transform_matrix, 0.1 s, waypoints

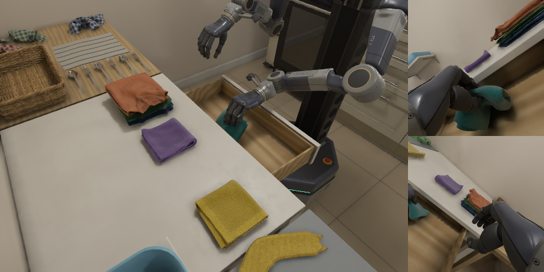R 467 -199 903, 34 5 -94, 93 13 34, 34, tips 15 22 125, 21 71 125, 4 71 125, -13 72 122, -28 74 109. L 539 12 755, 63 0 -78, -78 0 -63, 3, tips 15 -34 125, 22 -54 127, 3 -52 127, -13 -48 122, -28 -49 109. Base. Camera 1031 567 1415, -40 -58 -71, -82 57 0
right matrix: -0.136 0.931 0.339 0.467 0.991 0.127 0.049 -0.199 0.002 0.343 -0.940 0.903; gripper: 0.034; thumb: 0.015 0.022 0.125; index: 0.021 0.071 0.125; middle: 0.004 0.071 0.125; ring: -0.013 0.072 0.122; little: -0.028 0.074 0.109
left matrix: -0.001 -0.779 0.627 0.539 -1.000 0.000 -0.003 0.012 0.002 -0.627 -0.779 0.755; gripper: 0.003; thumb: 0.015 -0.034 0.125; index: 0.022 -0.054 0.127; middle: 0.003 -0.052 0.127; ring: -0.013 -0.048 0.122; little: -0.028 -0.049 0.109
base: 0.000 0.000 0.000

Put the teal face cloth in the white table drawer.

right matrix: -0.133 0.930 0.344 0.468 0.991 0.124 0.047 -0.199 0.002 0.347 -0.938 0.904; ring: -0.013 0.072 0.123
left matrix: -0.002 -0.863 0.506 0.510 -1.000 0.002 -0.001 0.012 0.000 -0.506 -0.863 0.733; gripper: 0.000; thumb: 0.022 -0.082 0.097; index: 0.018 -0.025 0.112; middle: 0.005 -0.036 0.118; ring: -0.012 -0.047 0.121
base: -0.001 0.000 0.000
